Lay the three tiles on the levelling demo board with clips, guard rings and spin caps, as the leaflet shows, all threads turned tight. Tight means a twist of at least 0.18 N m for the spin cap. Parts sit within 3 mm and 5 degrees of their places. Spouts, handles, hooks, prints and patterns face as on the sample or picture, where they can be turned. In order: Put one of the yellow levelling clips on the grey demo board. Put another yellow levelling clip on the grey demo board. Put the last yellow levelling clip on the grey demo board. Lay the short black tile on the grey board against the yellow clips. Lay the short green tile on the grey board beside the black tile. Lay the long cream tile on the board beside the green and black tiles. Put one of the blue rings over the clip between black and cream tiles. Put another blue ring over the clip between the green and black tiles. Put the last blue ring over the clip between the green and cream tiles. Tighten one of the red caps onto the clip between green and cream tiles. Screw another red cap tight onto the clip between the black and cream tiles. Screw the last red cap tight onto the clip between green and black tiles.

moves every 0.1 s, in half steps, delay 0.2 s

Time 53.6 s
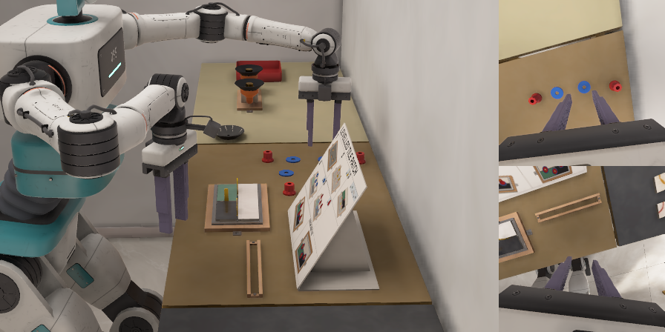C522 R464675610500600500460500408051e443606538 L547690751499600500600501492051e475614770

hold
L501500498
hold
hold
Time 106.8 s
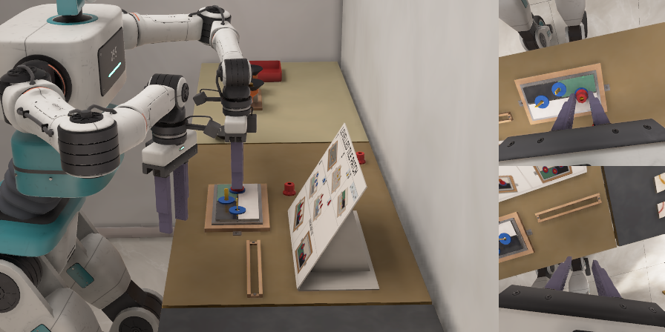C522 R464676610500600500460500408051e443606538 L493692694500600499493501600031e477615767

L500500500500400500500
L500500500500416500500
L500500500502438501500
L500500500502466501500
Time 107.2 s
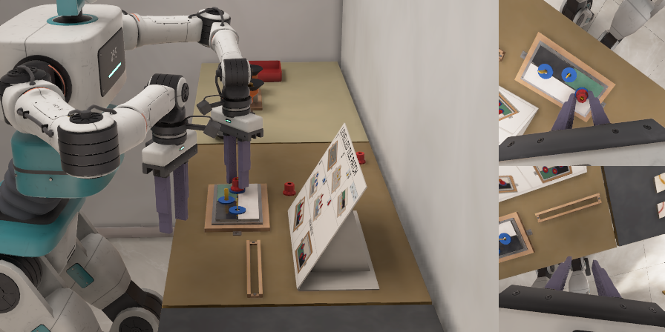C522 R464675610500600500460500408051e443606538 L493692694500600499425501566031e476617768

hold
hold
L500500500500500500484
hold
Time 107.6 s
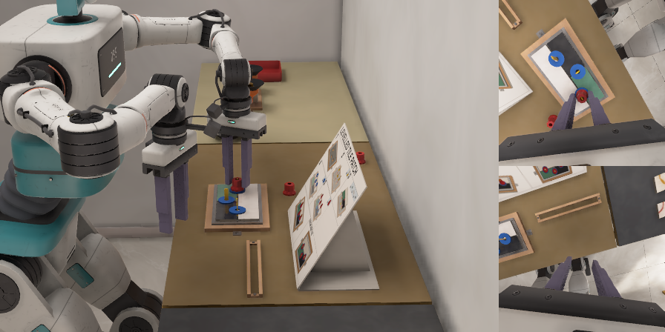C522 R464676610500600500460500408051e443606538 L493692694500600500409500542031e477618767

hold
hold
hold
hold
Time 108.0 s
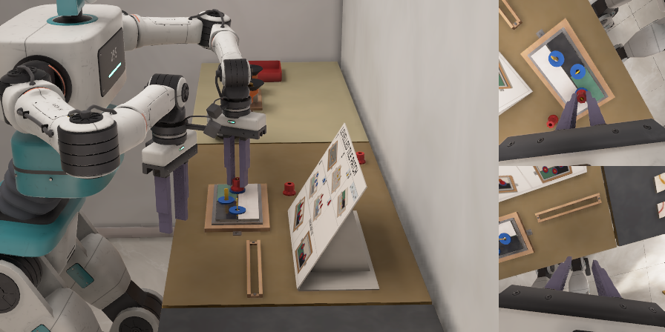C522 R464676610500600500460500408051e443606538 L493692694500600500409500541022e477618767

hold
L500500500500500500490
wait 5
L500500500500516496500
L498500499500534494500e500492500
L500500500501544496500
L500500500500554500500
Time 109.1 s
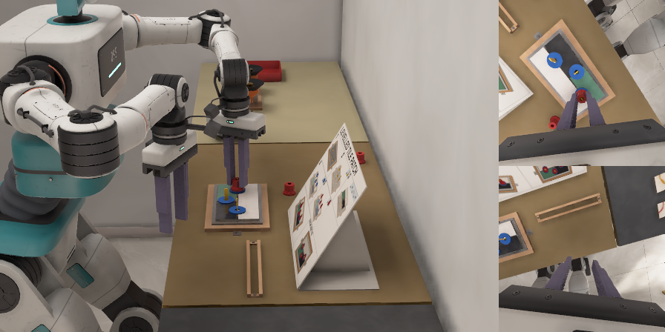C522 R464675610500600500460500408051e443606538 L493692694502600500413502549021e476618767

L500500500502574501500
L500500500502592501500
L500500500502602501500e502486501
L500500500503602499500
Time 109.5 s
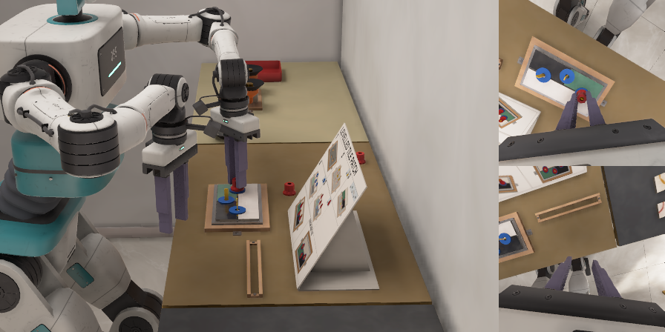C522 R464676610500600500460500408051e443606538 L493692694502600500446501584021e477616767

L500500500503602499500
L500500500502602501500
L500500500502602501500
L500500500503602499500e501490498
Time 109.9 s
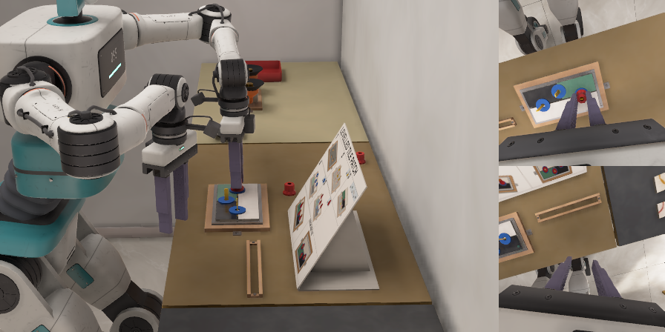C522 R464676610500600500460500408051e443606538 L493692694502600500511500599021e477614767

L500500500503602499500
L500500500502602501500
L500500500502604501500
L500500500503604499500
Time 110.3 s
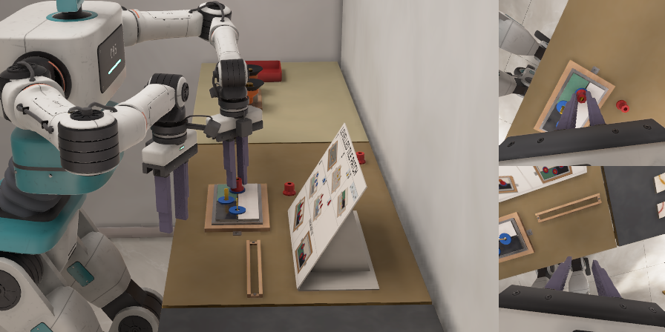C522 R464676610500600500460500408051e443605538 L493692694502600500583498556021e477612767

L500500500503602499500
L500500500504602500500e506484496
L500500500504602501500
L500500500502602501500
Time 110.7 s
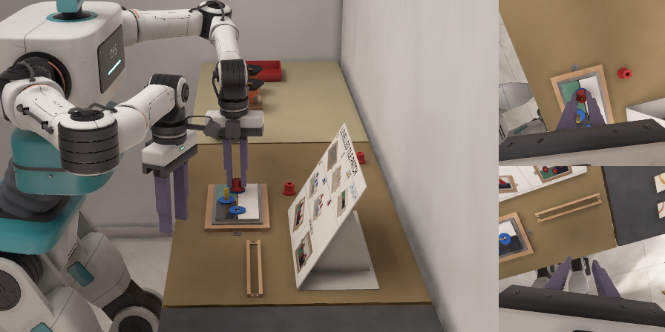C522 R464675610500600500460500408051e443605538 L493692694502600500598498482021e477612767

L502500501503602499500
L502500501503602499500
L502500501503602499500
L500500500503602499500e501490496
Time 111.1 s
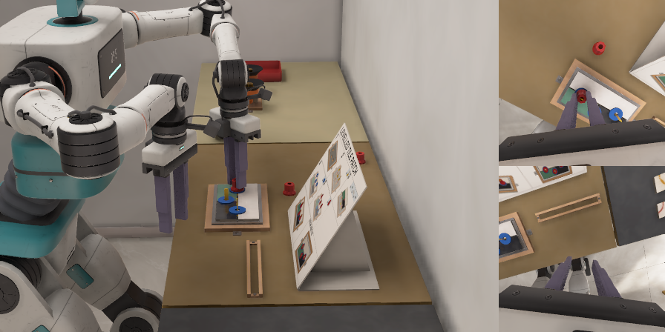C522 R464675610500600500460500408051e443606538 L493692694502600500557499418021e478610766

L500500500503602499500
L500500500503600499500
L500500500503584499500
L500500500503562499500
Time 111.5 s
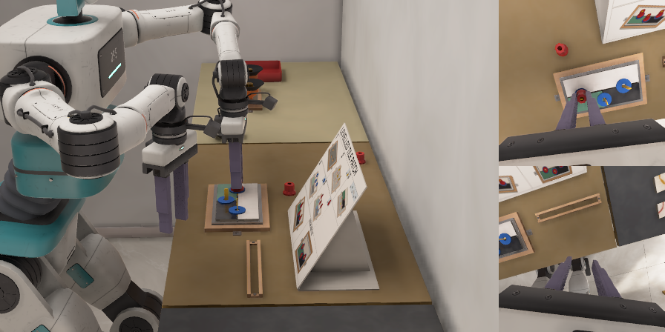C522 R464675610500600500460500408051e443606538 L493692694502600500485501401021e478608766

L500502500501534498500
L500502500501512498500
hold
hold
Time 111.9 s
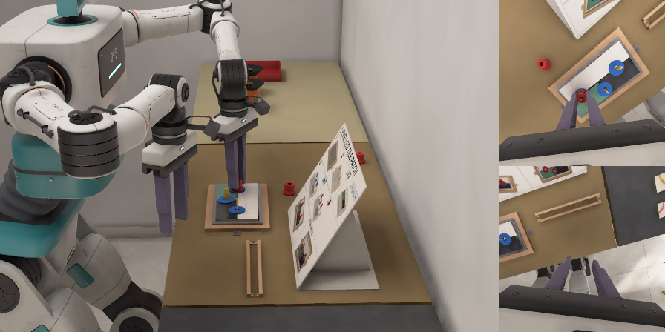C522 R464675610500600500460500408051e443606538 L493692694502600500449501414021e478608766

hold
L500502500501524498500e501492496
L500502500503548499500
L500502500503556499500
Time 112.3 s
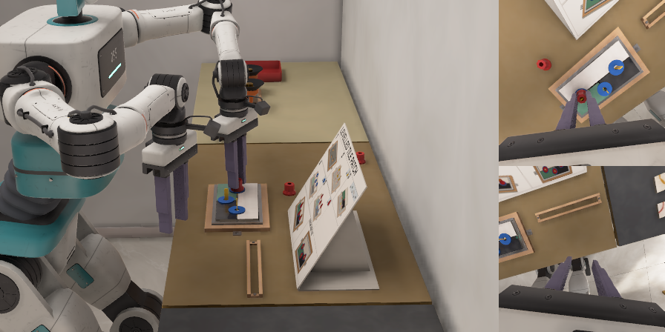C522 R464675610500600500460500408051e443606538 L493692694502600500447501415021e478608766

L500502500503552499500
L500502500501534498500
hold
hold
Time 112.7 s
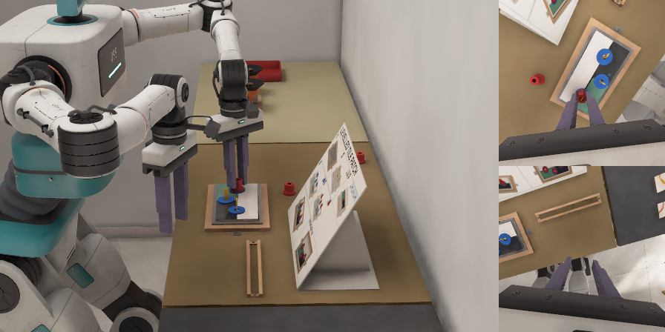C522 R464676610500600500460500408051e443606538 L493692694502600500420502440021e478607766

hold
hold
L500500500501526498500
L500502500503544499500
L500502500503534499500
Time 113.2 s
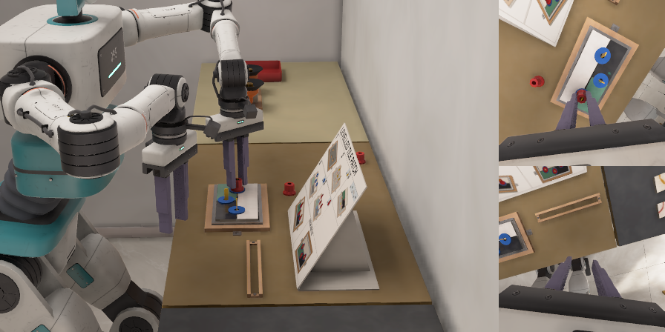C522 R464676610500600500460500408051e443606538 L493692694502600500417501444021e478607766

hold
L500500500501506498500
hold
hold
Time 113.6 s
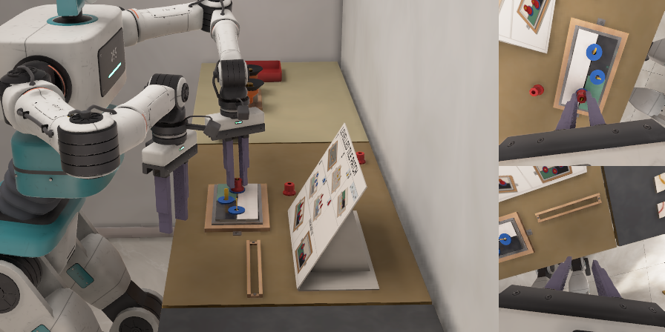C522 R464676610500600500460500408051e443606538 L493692694502600500409502460021e478607766

L500500500501504498510
hold
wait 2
L500494500
L500482500
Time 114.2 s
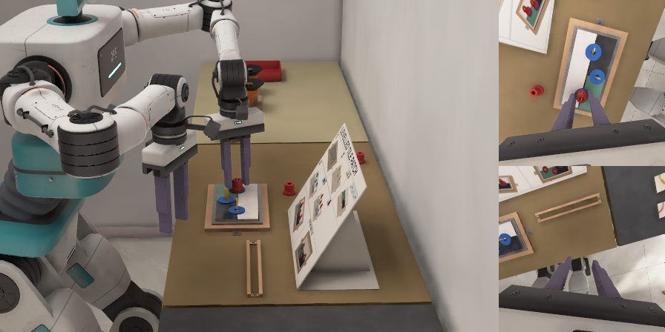C522 R464675610500600500460500408051e443606538 L493692694502600500408502460031e478607766

L504466500500492500505
L508452501500476500500
L512456503500460500500
L516478504500444500500e501486498
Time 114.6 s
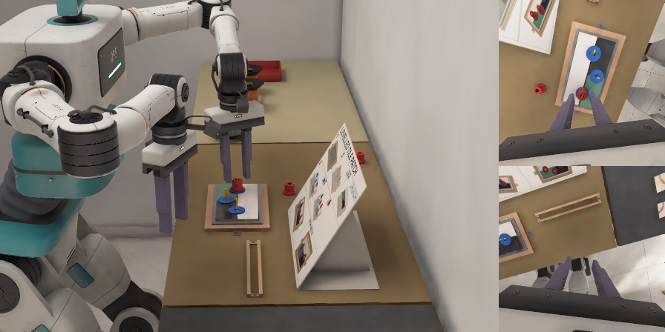C522 R464675610500600500460500408051e443606538 L493687694503600500410503457036e478605766

L517496505499436502500e502490494
L517502505499434502500
L520500504500432500500
L520500504500432500500
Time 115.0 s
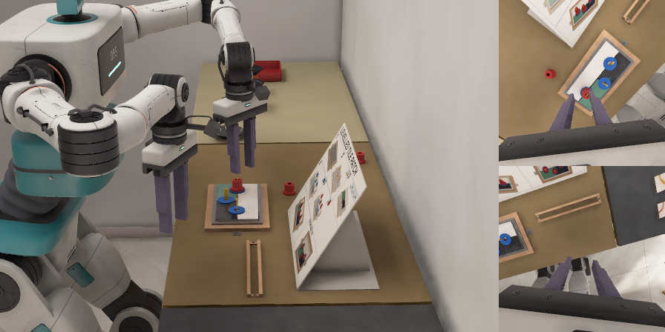C522 R464676610500600500460500408051e443606538 L497683695502600501436502423036e478601766

L518502503500434500500
L517500505500434500500
L517500505500432500500
L520500504500432500500e502494494
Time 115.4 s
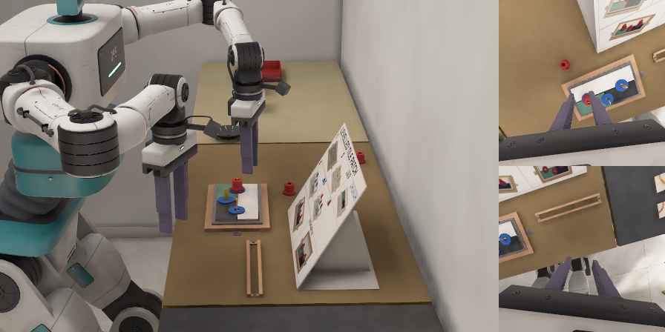C522 R464675610500600500460500408051e443606538 L501683696501600502482502402036e478602765

L520500504500434500500
L518500503498434499500
L517500505498432499500
L519500505500432500500
